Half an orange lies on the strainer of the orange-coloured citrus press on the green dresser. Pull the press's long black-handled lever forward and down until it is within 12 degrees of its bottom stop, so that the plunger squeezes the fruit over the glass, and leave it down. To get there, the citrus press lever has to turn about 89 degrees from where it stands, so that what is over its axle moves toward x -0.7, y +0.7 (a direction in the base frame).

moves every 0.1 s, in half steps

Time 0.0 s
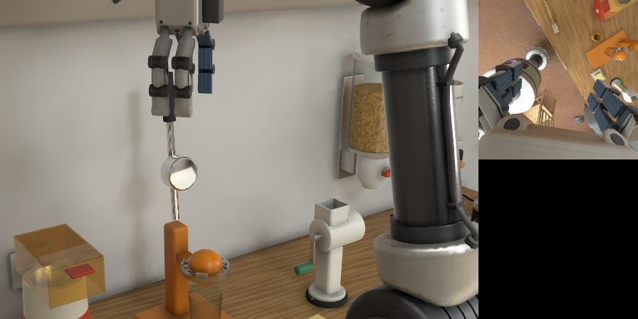C518 R481548467500600500516500599120e534498406

R500500500500500500468
R499504509501502502500
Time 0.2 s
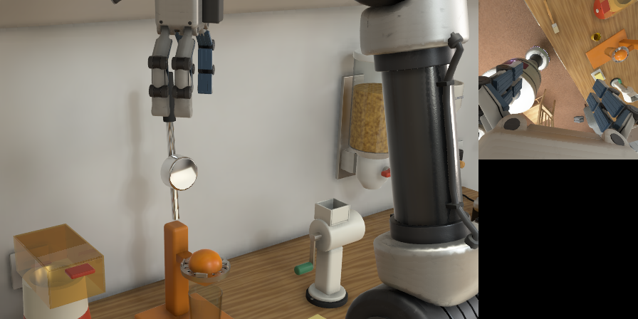C518 R481548467500600500516500599119e534498406

R499508522504504505500
R498516549508508512500
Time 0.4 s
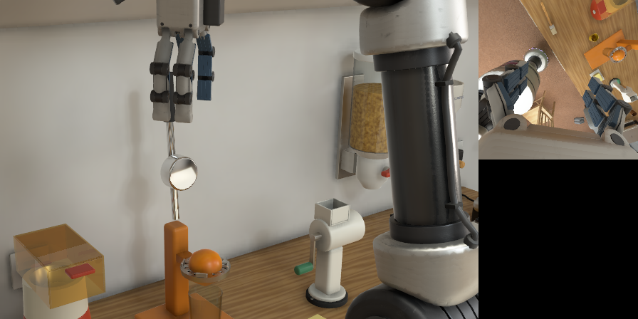C518 R481549471497600502518498598102e534498406

R495524580511514521500
R495526605515518526500
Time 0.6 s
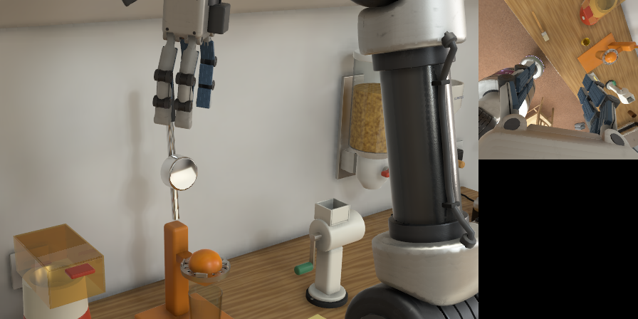C518 R480552480489599506524496597088e534498408

R495522616516520528500
R496516618518520528500
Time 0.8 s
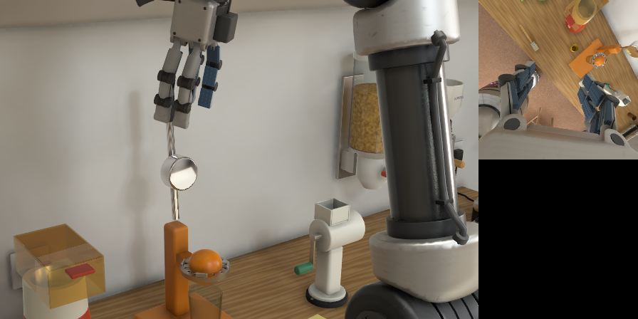C518 R480554492480597513531494595088e533499411

R497512617518520530500
R497508617520520529500
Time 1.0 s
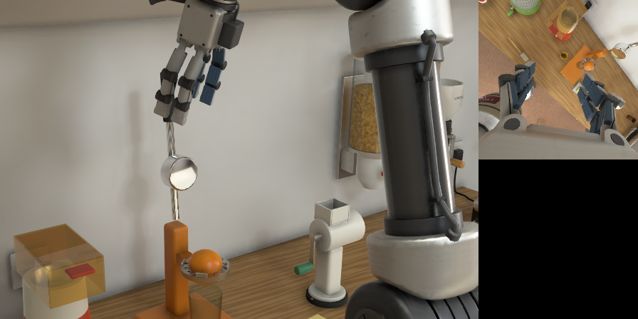C518 R479555504471594520538492592088e533500416

R498504619520520529500
R496502620518522530500
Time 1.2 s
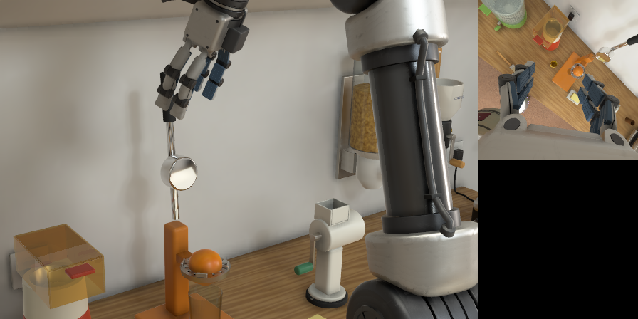C518 R479555513466590526544490589088e533501420

R497502621518522530500
R494500620518520530500
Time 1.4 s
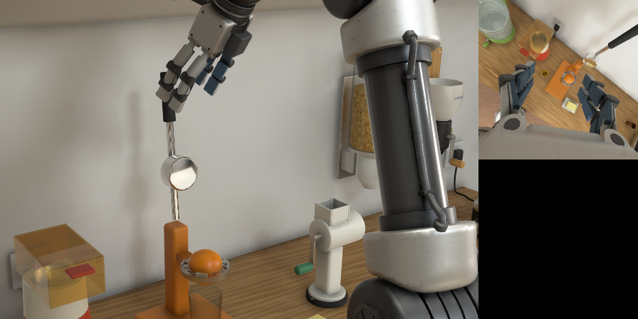C518 R479556528457583536553490584088e532503426

R496498618518520530500
R496496618520520529500
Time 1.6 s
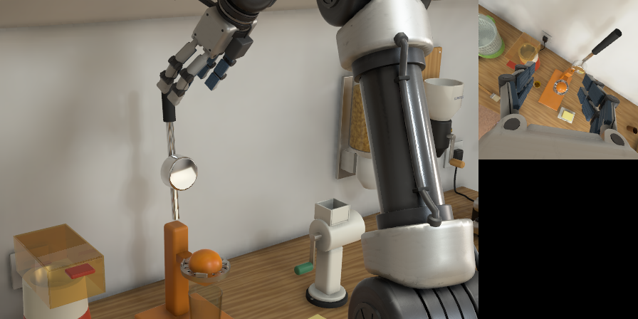C518 R478556537453578542558491581088e532506432

R494496620520522529500
R492496619518522528500
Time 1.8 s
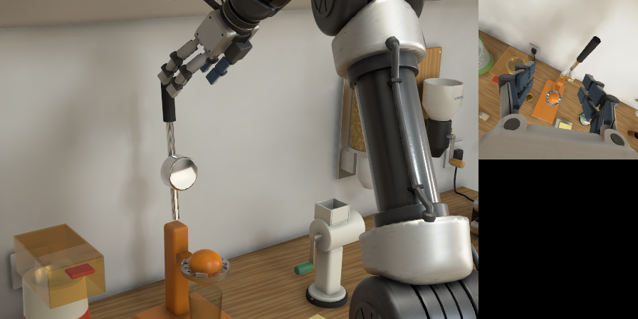C518 R477555553448568553566493574088e532509438

R489498618518520528500
R487500610518518528500
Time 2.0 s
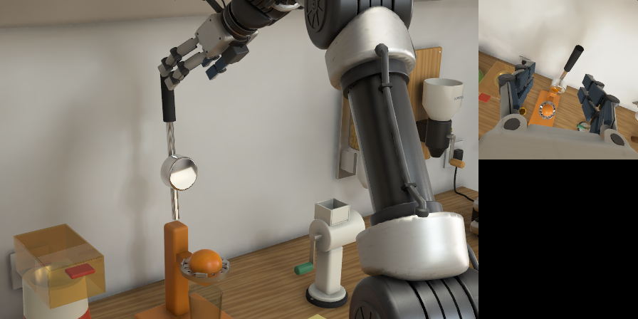C518 R476555565446560560572496569088e531514445

R484504596517518526500
R483504573513514521500
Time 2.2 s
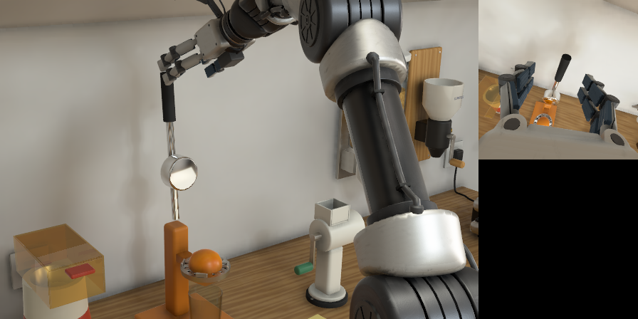C518 R475556572445553564575498566088e530519451

R484506546508510512500
R489504523506506506500
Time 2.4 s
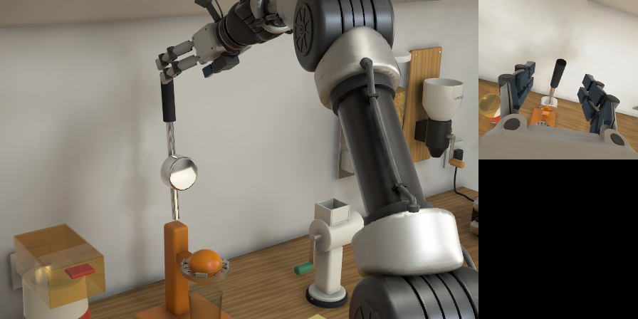C518 R473557578445548568578500563088e529522454

hold
R498500501
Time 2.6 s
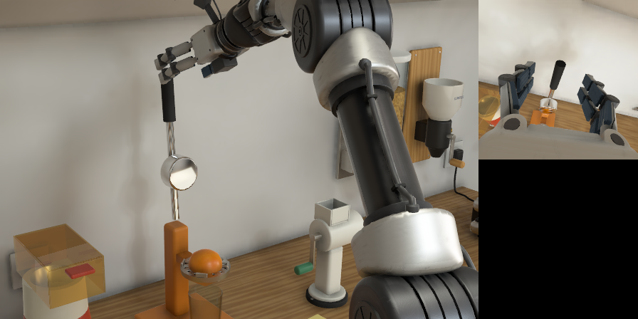C518 R473557579445547569578500562088e528522455

hold
hold
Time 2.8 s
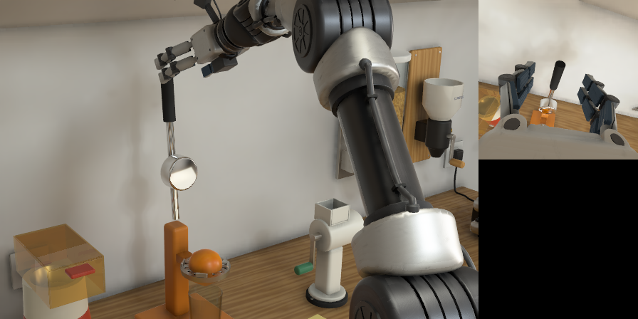C518 R473557579445547569578500562088e528522455

R490510514500500500460
R480520528500500500460
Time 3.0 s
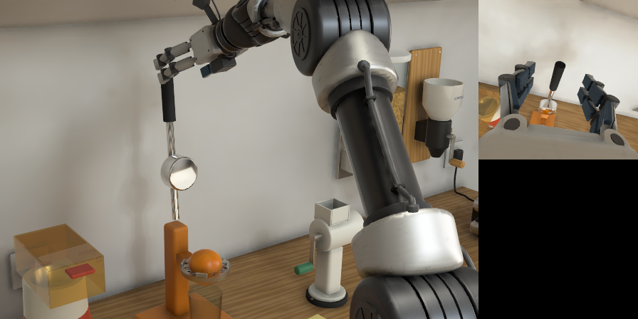C518 R472558580445547569578500562088e528523456

R467536545500500500460
R462542555
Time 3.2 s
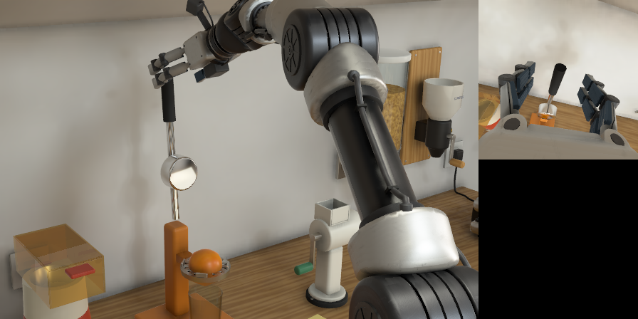C518 R468562585445548569578500562088e526529460

R467536547
R479520530
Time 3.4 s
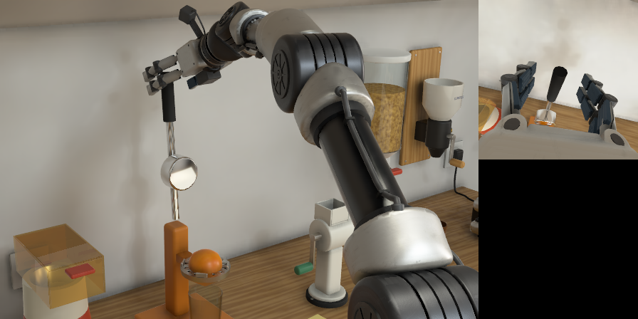C518 R465565590445547569578500562081e523537466

R489506512501500502460
R496502501501500502460
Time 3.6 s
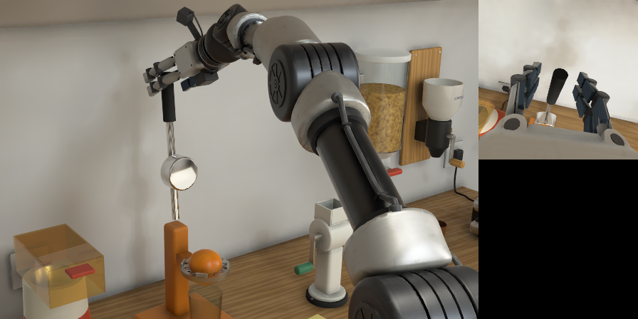C518 R464566591445547569578500562064e522541468

R500506500500500500460
R502512499500500500460
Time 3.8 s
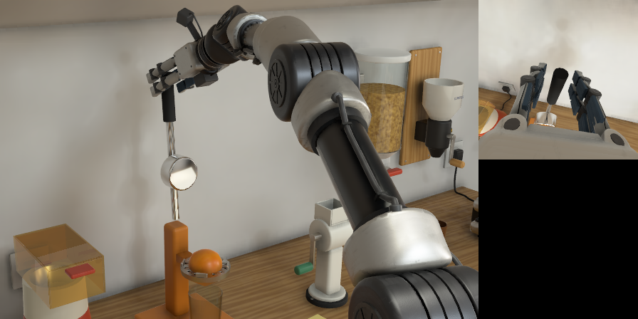C518 R464566591445547569578500562051e522540468

R504514494500500500460
R509512489500500500460
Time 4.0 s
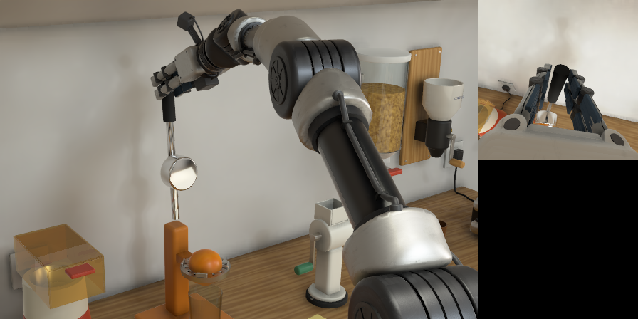C518 R465568590445547569578500562028e523540467

R514504485500500500467
R514502480
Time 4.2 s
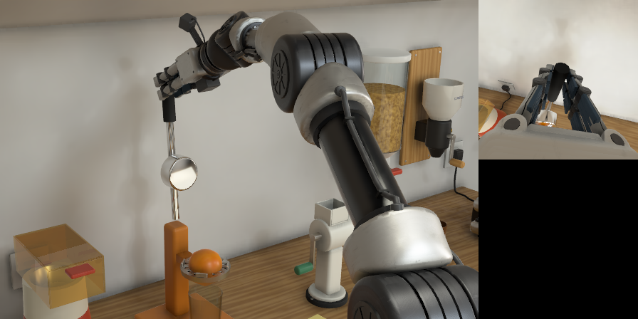C518 R465568590445546569578500562026e523537466

R514502480
hold
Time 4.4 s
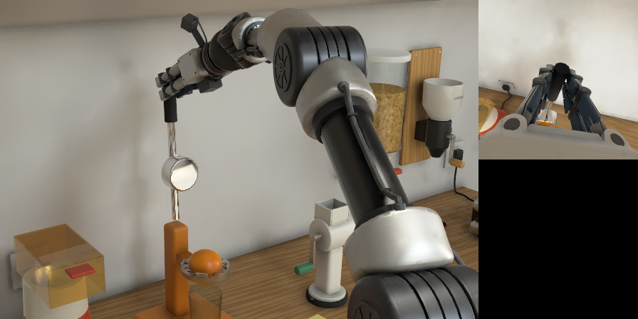C518 R466568588445546570578500562026e524535465

hold
hold
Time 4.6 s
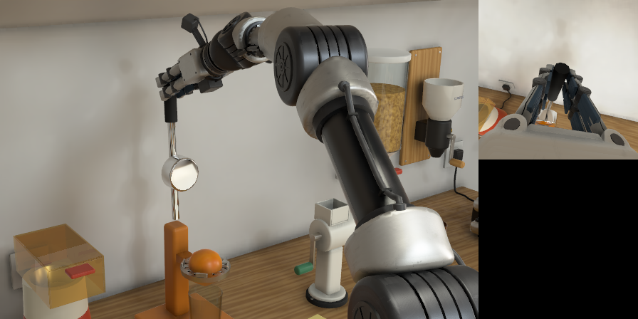C518 R466568588445546570578500562026e524535464

R511502484497500497500
R522502471494500496500
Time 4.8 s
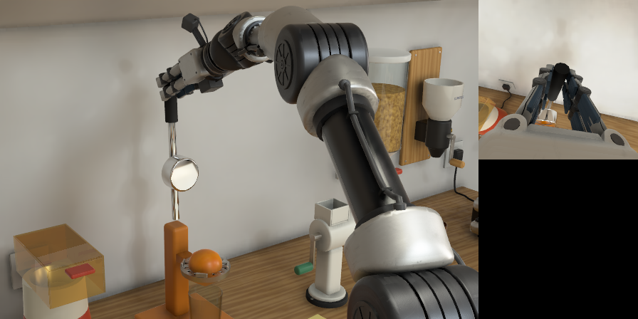C518 R467568588445546570579500562026e524534464

R538504451489500493500
R552506434486500490500
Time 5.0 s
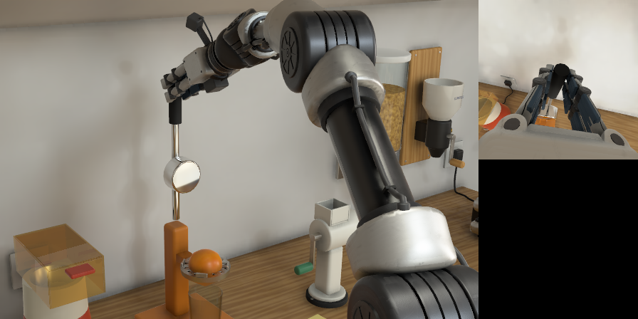C518 R469568585446549569579500562026e526530461

R563514417483498487500
R570522409480498484500
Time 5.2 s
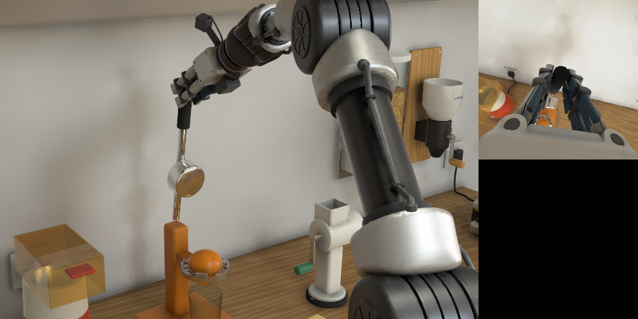C518 R477569575449555566579500562026e528523455

R572534406478498484500
R570542409478500484500
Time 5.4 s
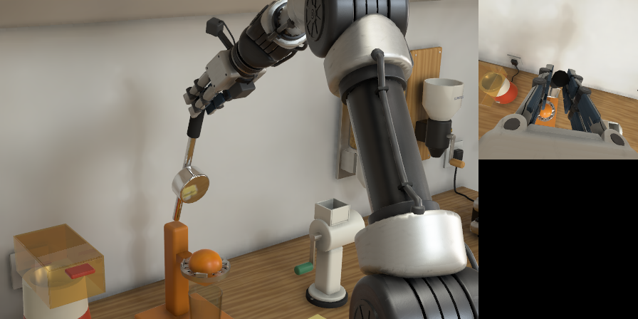C518 R484572567452562562579500562026e531517449

R568554409478500484500
R564560415478498484500
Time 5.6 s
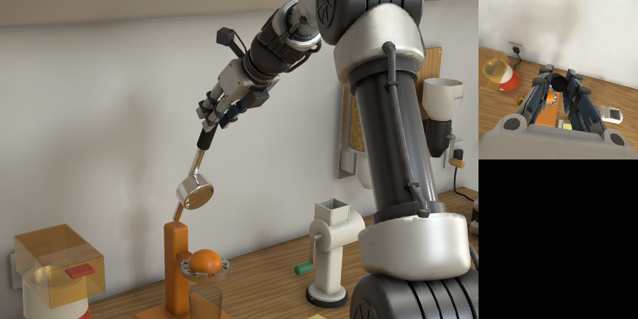C518 R490577558455568558579500561026e534513444

R563572417478498484500
R557578424478498484500
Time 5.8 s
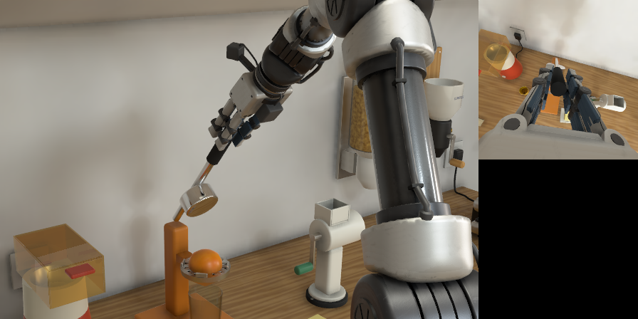C518 R495582553457572555579500562026e536510440

R552586430477500482500
R548592435475500483500
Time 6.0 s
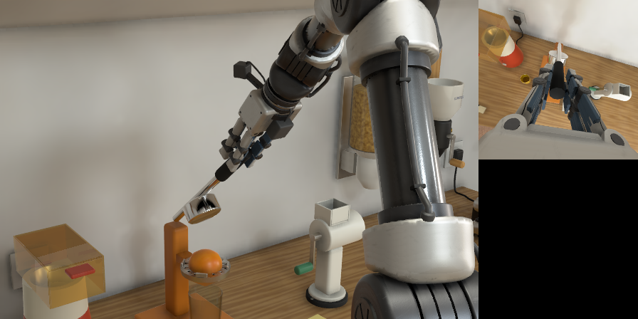C518 R501592545462578549579499561025e537509439

R541598442478500484500
R539608447478498484500
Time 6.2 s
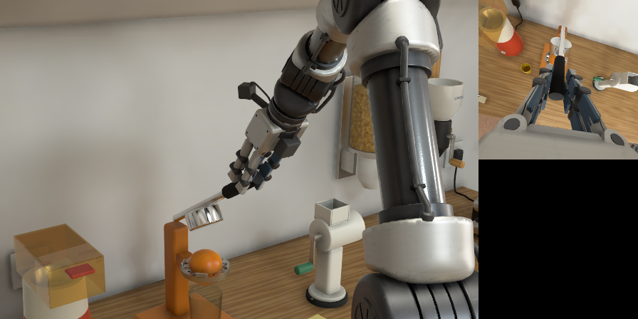C518 R505601540466583545579499561026e537509439

R533612453478498484500
R527614461476498485500
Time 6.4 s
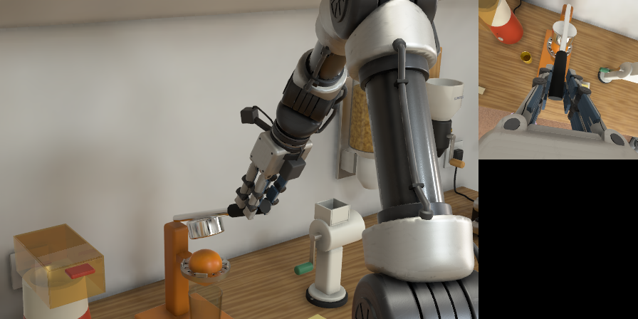C518 R508612536471587539579499562026e537511442

R518604471478500486500
R512594479482500489500
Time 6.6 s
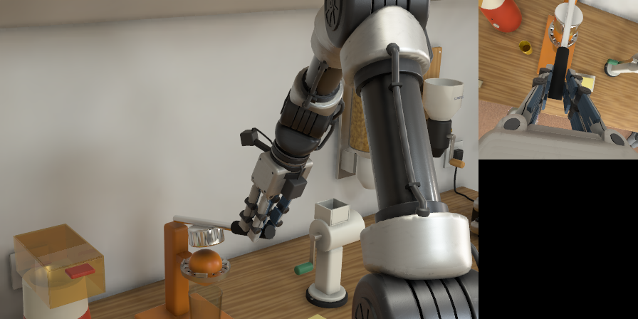C518 R510621534475591534579499562025e536514446

R508578485486500490500
R504564488489500493500
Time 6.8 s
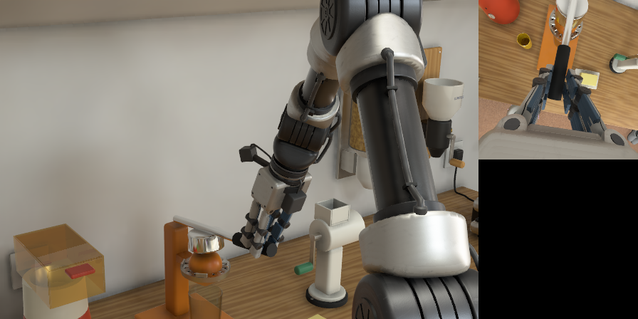C518 R510627533477592531579499562026e535516450

R503548490490500495500
R502534493492500496500
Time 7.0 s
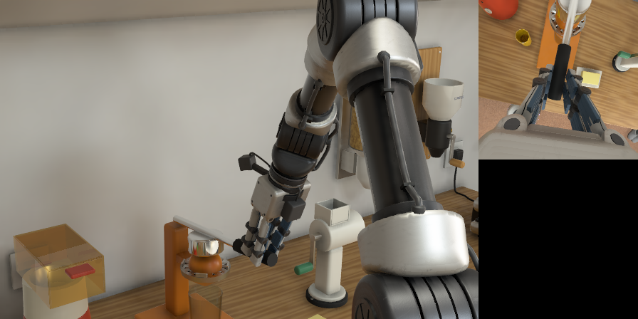C518 R510631533478593529579500562026e535518452

R500522494
R500516494495500497500
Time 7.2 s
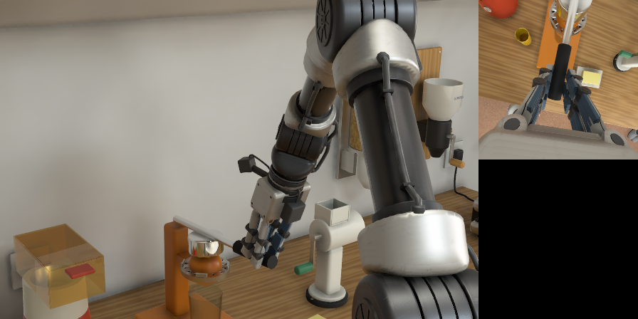C518 R510631533478593529579500562025e534519452

hold
hold
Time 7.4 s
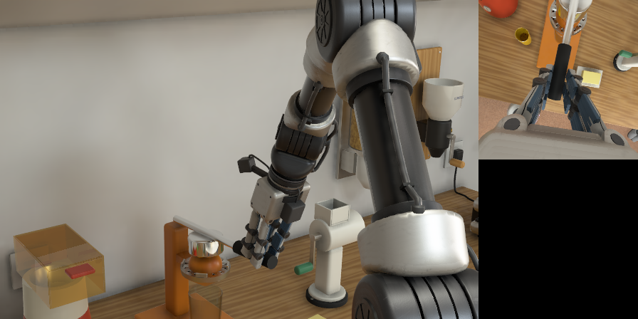C518 R510631533478593529579500562025e534519452

R500512494495500497540
R502510493495500497540
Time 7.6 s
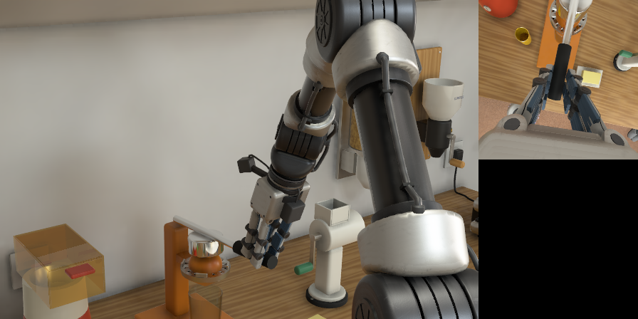C518 R510632533478594528579500562027e534519453

R503504490496500499540
R503486495500500500540
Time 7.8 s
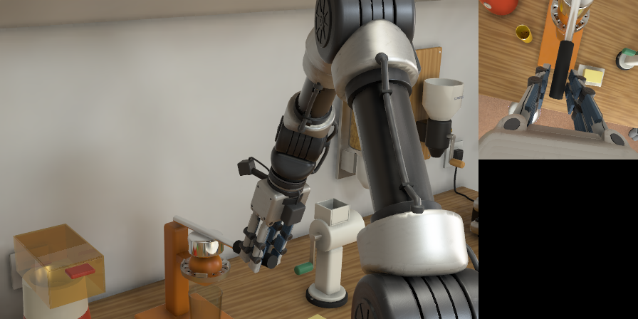C518 R511632532479594527579500562036e534519453

R509462489500500500540
R513442483499500498540
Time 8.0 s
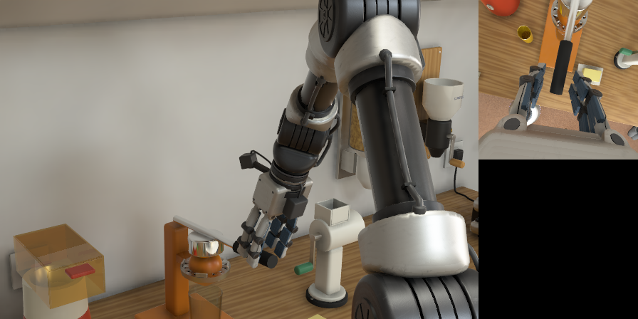C518 R512627531479594527579500562057e535517450

R518424479499500498540
R519414477500500500540
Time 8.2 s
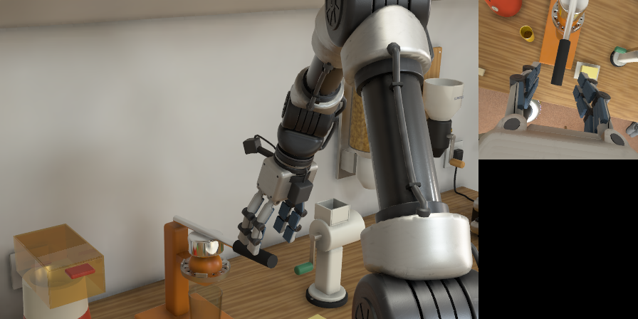C518 R514619528479594527579500562075e536513446

R519414477500500500540
R516428478498500501540
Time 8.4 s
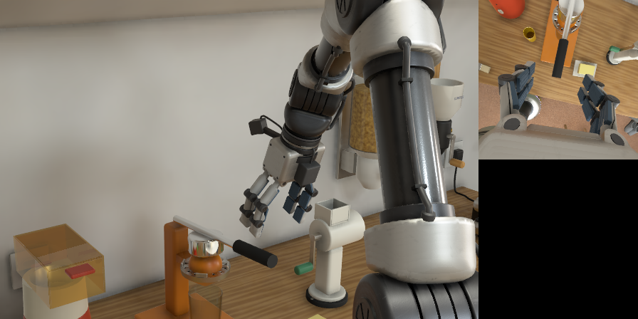C518 R516610526479594527579500562092e538509439

R512448485
R506470492
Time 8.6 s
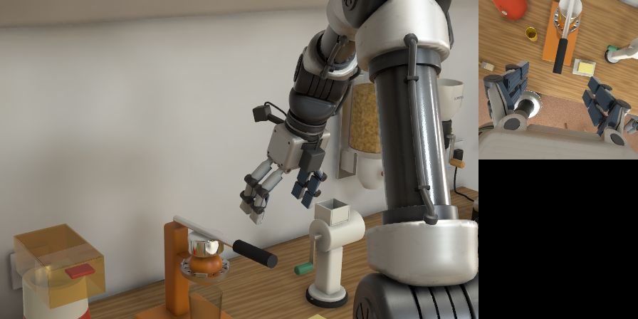C518 R517605524479594527579500562109e539507436

R503488497
R500496500
